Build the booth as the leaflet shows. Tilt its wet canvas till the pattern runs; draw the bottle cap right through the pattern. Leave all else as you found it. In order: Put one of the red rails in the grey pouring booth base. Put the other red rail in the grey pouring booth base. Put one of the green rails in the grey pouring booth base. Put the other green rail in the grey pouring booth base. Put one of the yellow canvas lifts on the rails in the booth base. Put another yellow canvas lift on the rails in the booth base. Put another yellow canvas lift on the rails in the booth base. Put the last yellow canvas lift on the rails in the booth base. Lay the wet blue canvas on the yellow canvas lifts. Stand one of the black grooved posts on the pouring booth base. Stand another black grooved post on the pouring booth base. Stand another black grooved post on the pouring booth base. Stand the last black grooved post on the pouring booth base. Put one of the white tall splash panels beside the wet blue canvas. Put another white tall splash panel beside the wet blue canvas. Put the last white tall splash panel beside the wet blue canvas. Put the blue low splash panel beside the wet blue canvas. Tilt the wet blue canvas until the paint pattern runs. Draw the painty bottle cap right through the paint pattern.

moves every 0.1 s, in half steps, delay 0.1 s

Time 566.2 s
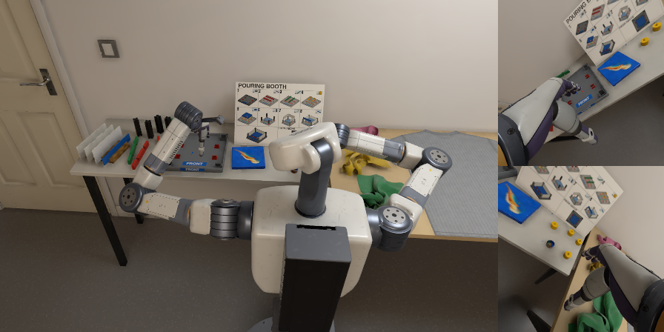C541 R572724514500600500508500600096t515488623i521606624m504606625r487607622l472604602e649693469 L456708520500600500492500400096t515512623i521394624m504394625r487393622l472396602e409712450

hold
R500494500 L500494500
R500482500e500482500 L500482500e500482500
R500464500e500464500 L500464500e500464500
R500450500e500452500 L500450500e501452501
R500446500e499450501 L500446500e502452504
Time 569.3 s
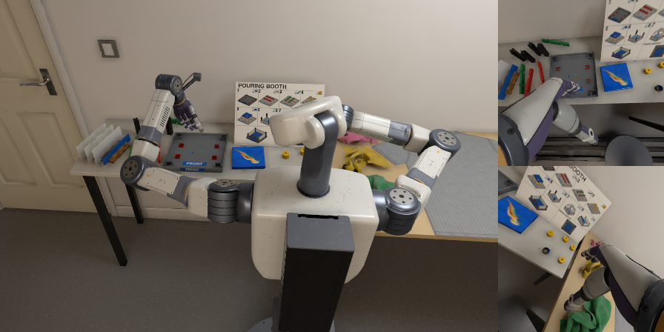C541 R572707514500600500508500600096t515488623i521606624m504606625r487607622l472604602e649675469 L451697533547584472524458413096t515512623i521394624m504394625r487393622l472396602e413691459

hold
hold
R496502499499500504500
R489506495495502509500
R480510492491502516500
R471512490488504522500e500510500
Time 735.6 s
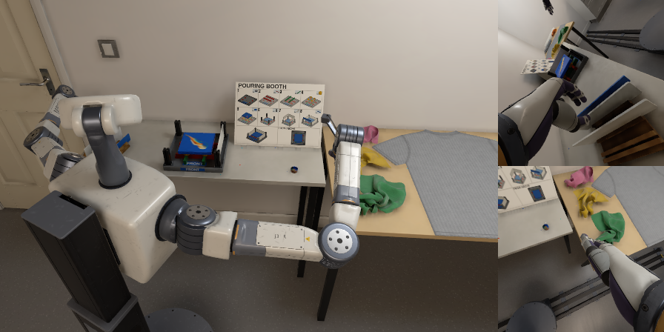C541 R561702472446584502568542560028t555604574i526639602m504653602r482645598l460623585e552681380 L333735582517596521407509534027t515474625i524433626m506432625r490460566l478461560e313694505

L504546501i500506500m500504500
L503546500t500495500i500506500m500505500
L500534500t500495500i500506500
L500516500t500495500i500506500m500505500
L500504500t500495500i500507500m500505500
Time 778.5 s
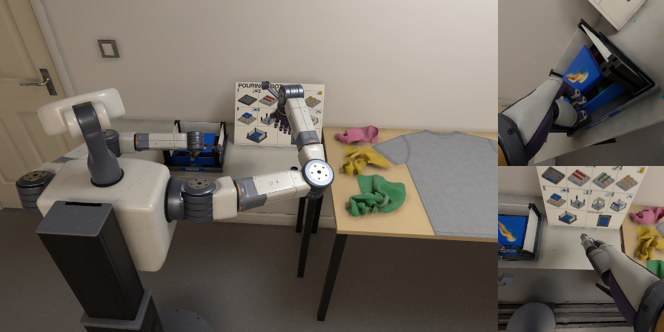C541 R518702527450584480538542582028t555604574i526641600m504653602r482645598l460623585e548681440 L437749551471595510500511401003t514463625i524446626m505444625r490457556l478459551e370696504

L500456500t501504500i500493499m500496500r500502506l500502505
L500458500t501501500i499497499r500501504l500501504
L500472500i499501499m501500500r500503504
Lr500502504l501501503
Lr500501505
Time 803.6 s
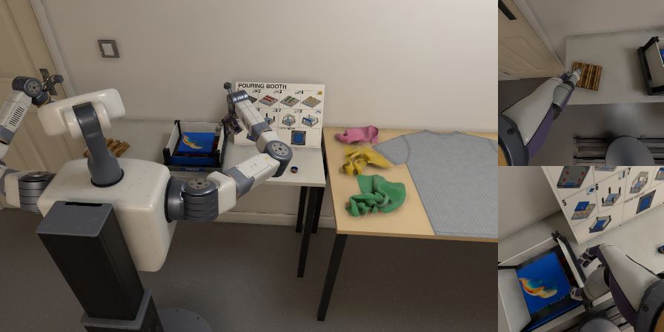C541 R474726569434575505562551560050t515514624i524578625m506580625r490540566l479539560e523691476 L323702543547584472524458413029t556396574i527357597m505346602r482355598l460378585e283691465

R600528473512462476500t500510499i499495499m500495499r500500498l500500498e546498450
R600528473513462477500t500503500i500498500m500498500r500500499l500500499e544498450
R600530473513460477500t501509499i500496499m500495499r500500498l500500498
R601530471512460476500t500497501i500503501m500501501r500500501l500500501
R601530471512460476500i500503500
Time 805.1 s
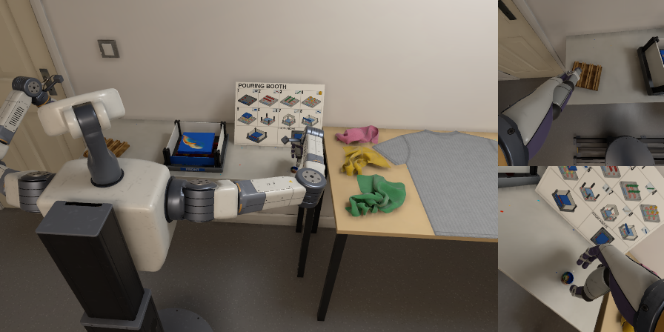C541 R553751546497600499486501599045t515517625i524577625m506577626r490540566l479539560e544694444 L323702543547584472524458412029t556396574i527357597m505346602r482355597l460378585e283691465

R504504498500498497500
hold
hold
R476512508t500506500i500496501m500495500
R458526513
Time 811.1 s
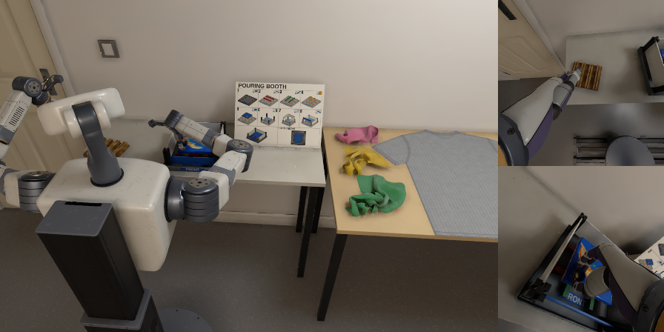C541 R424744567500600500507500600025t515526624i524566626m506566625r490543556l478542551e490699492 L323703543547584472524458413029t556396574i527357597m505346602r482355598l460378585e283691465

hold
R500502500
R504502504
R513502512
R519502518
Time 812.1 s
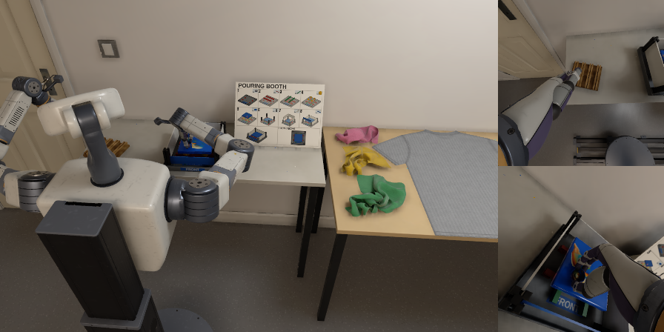C541 R429744571500600500507500600025t515526624i524566626m506566625r490543556l478542551e491699492 L323702543547584472524458413029t556396574i527357597m505346602r482355598l460378585e283691465

R523502519
R522502520
R522502520
R520502519
R520502519
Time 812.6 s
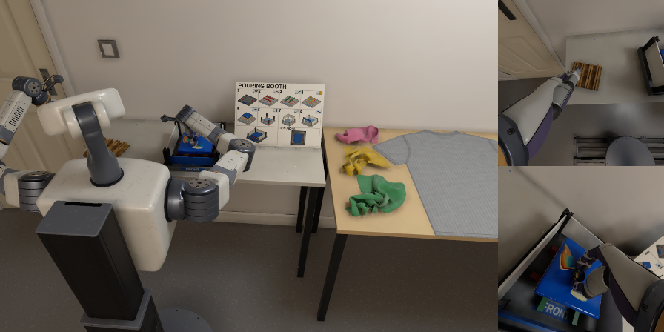C541 R436744577500600499507501600025t515526624i524565626m506566625r490543556l478542551e491698492 L323702543547584472524458412029t556396574i527357597m505346602r482355598l460378585e283691465

R522502520
R522502520
R520502519
R520502519
R520502519
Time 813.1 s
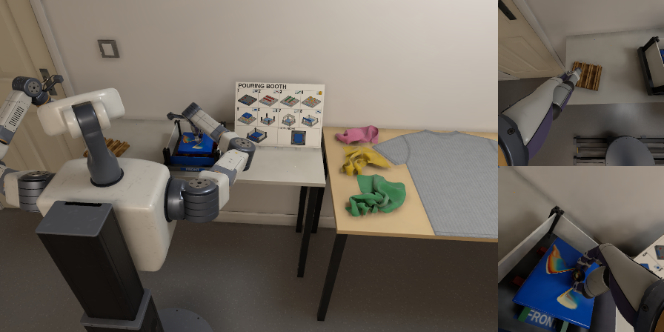C541 R441744582500600500507501600025t515526624i524565626m506566625r490543556l478542551e491698492 L323702543547584472524458412029t556396574i527357597m505346602r482355598l460378585e283691465

R520502519
R520500519
R516500515
hold
hold
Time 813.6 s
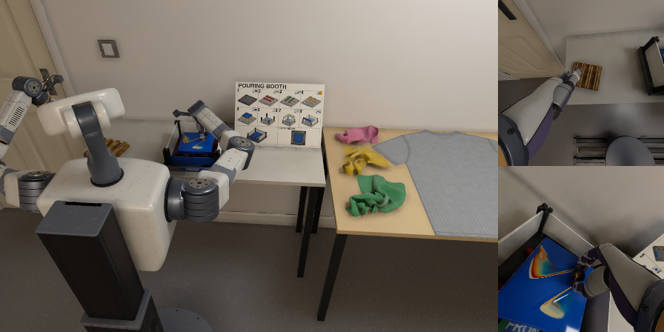C541 R446744586500600499507501600025t515526624i524565626m506566625r490543556l478542551e491697492 L323703543547584472524458413029t556396574i527357597m505346602r482355598l460378585e283691465

hold
R508468497
R521438492
R552438483503496500500
R580466470500494500500t500513497m500495499l500500499
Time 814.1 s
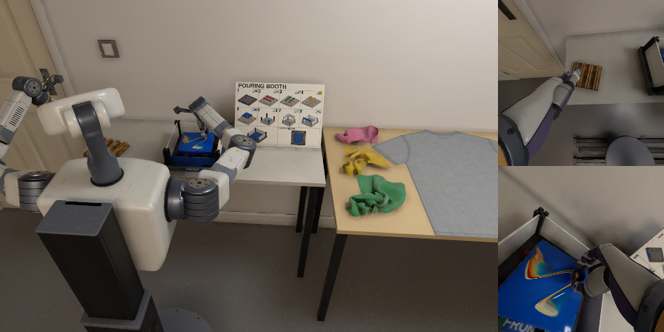C541 R448738586500600500507500600025t515526624i524566626m506566625r490543556l478542551e493694492 L323703543547584472524458413029t556396574i527357597m505346602r482355598l460378585e283691465

R601488463500494500500
R602496461500492500500e590500453
R601500463500492500500e585500448
R599500464499492501500e576496448
R598500463499494501500
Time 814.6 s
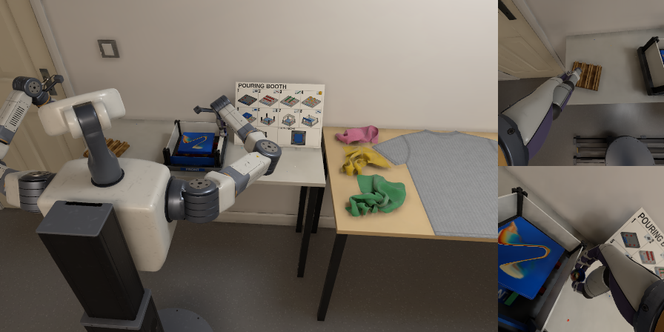C541 R472733577500600501501499600025t514526624i524565626m506567626r490543556l478541551e515694481 L323703543547584472524458413029t556396574i527357597m505346602r482355598l460378585e283691465

R601500463500494500500
R601500463500492500500t503513497
R601502463500492500500
R599500464500494500500
R599500464499494499500
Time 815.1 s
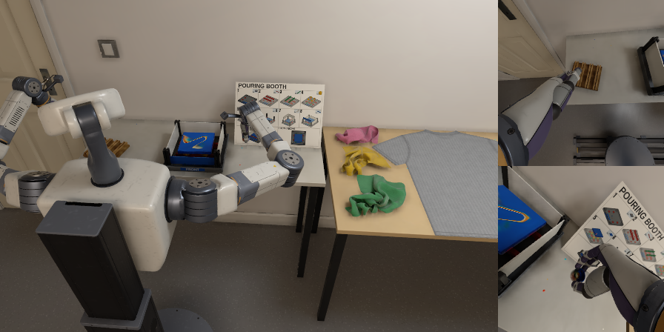C541 R498733567500600501494499600025t515526624i524566626m506566626r490543556l478541551e531694466 L323702543547584472524458413029t556396574i527357597m505346602r482355598l460378585e283691465

R599500464500492500500
R601502463500492500500e536486446
R603502463500494500500
R599500464500494500500
R601504463500494500500
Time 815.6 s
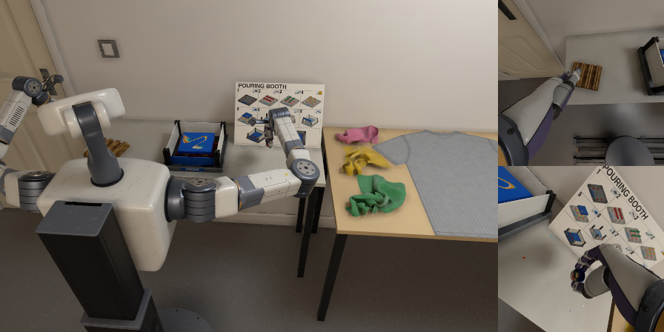C541 R524733557500600501488499599025t516526624i524566626m506566626r490543556l478541551e541691452 L323702543547584472524458413029t556396574i527357597m505346602r482355597l460378585e283691465

R596512464500494500500
R585536467500494500500
R568566474499494499500
R541588486
R518600495
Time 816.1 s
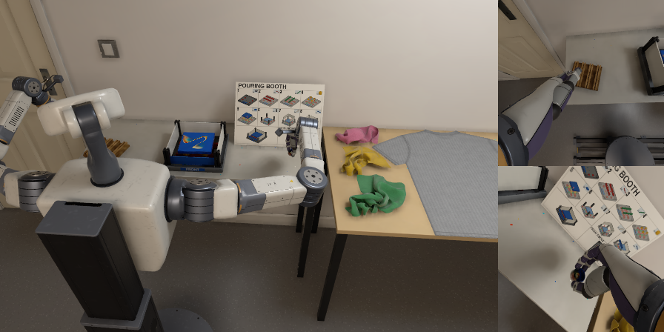C541 R547740548500600501483499598025t516526624i524566626m506566626r490543556l478541551e545692443 L323702543547584472524458412029t556396574i527357597m505346602r482355598l460378585e283691465

R503588500e490526507
R501566501500500500500e492518509
R500536500
hold
R500500500
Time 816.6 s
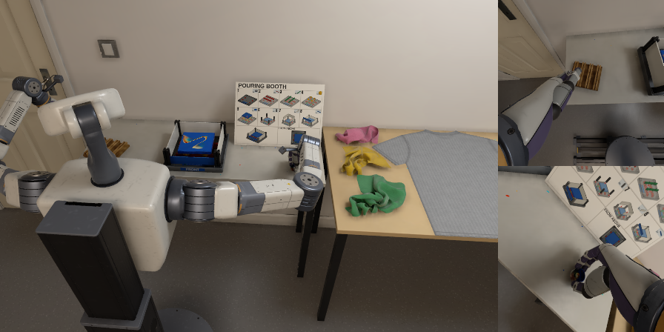C541 R549760548500600500482500598025t516526624i524566626m506566626r490543556l478541551e543698445 L323703543547584472524458413029t556396574i527357597m505346602r482355598l460378585e283691465

hold
hold
R500502500
R500506500
R500508500
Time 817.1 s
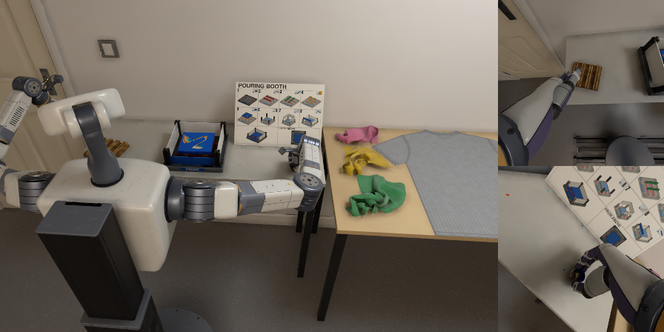C541 R549760548500600500482500598025t516526624i524566626m506566626r490543556l478541551e543698445 L323703543547584472524458413029t556396574i527357597m505346602r482355598l460378585e283691465

R501508501
R501508501
R500504500
hold
hold
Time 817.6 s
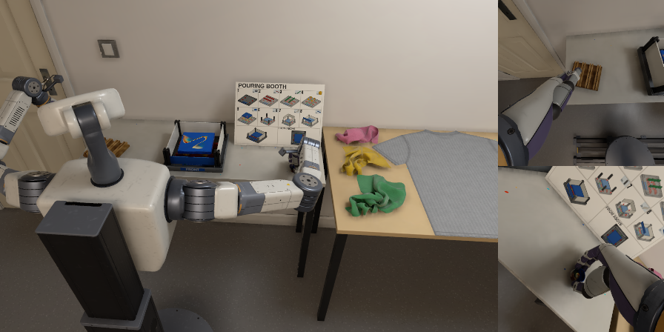C541 R549762548500600501482499598025t516526624i524566626m506566626r490543556l478541551e542699445 L323703543547584472524458413029t556396574i527357597m505346602r482355598l460378585e283691465

Rt500513497
Rt500510498i499495499m500496499
Rt500503500i500498500m500499500
R500500500t501499500i500501500m500501500
Rt501497500i500503500m500503500
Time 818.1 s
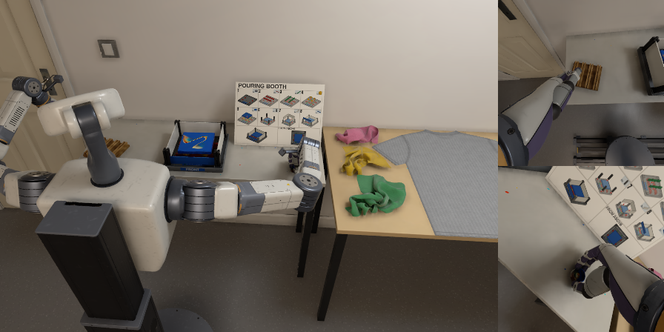C541 R549762548500600501482500598026t515526625i524566626m506567626r490543556l478541551e542699445 L323703543547584472524458413029t556396574i527357597m505346602r482355598l460378585e283691465

R500492500t500495500i500505500m500505500
R497464497t500491499i500511499m500511499r500498503l500499503
R493432490t500494500i500508500m500508500r500499503
R481412479t500497500m500504500r500498507l501498506
R471406467r500499503l501499503
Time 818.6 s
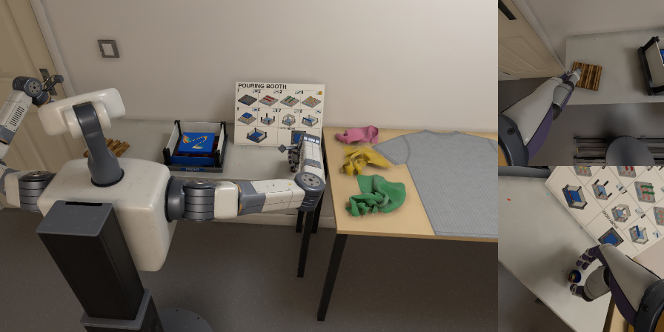C541 R549755547500600501482499598044t515517624i524576625m506576625r490542558l478541553e544696443 L323703543547584472524458413029t556396574i527357597m505346602r482355598l460378585e283691465

R463404460
R463406460r500500502l500500502
R465412464
R469422468
R481452479r500500502l501500502
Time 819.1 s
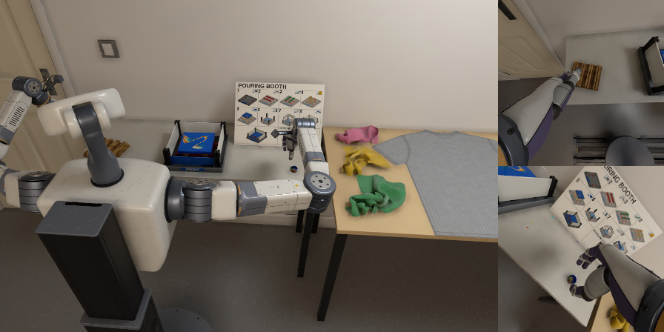C541 R540730537501600501482499598044t515517625i524577626m506577626r490541563l478539557e549686432 L323702543547584472524458413029t556396574i527357597m505346602r482355598l460378585e283691465

Rr500500502
hold
Rr500499501
Rr500499501
hold
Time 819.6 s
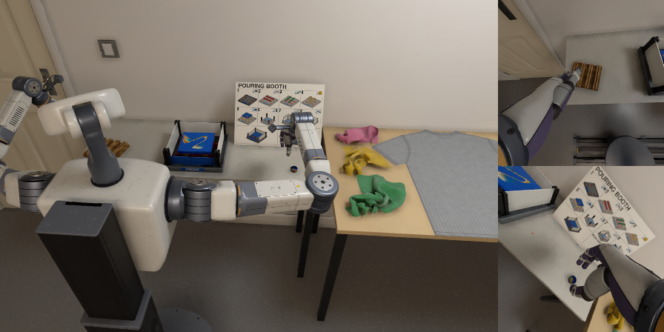C541 R538724535500600500482500598044t515517625i524577626m506577626r490541565l479539559e550684430 L323703543547584472524458413029t556396574i527357597m505346602r482355598l460378585e283691465

hold
hold
hold
hold
hold
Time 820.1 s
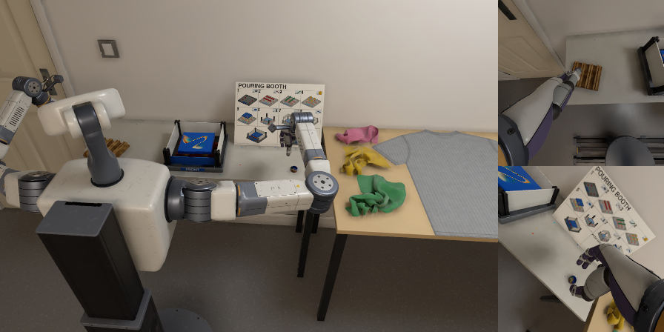C541 R538724535500600500482500598044t515517625i524577626m506577626r490540566l479539559e550684430 L323703543547584472524458413029t556396574i527357597m505346602r482355598l460378585e283691465

hold
hold
hold
hold
hold
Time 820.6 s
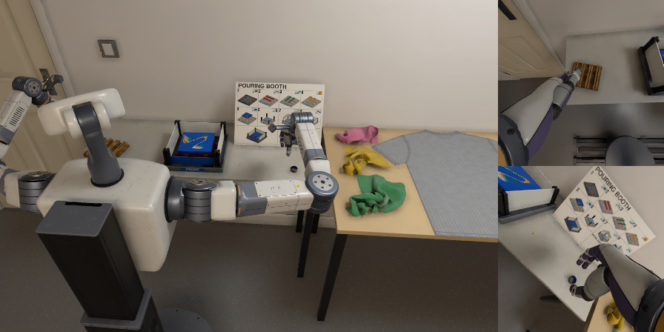C541 R537724535500600500482500598044t515517625i524577626m506577626r490540566l479539559e550684430 L323703543547584472524458413029t556396574i527357597m505346602r482355598l460378585e283691465

hold
hold
hold
hold
hold
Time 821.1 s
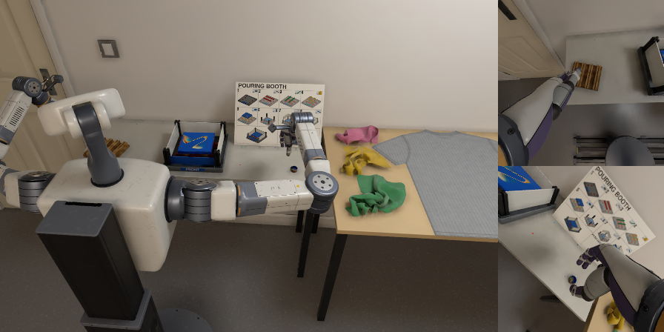C541 R537724535500600500482500598044t515517625i524577626m506577626r490540566l479539559e550684430 L323703543547584472524458413029t556396574i527357597m505346602r482355598l460378585e283691465

done
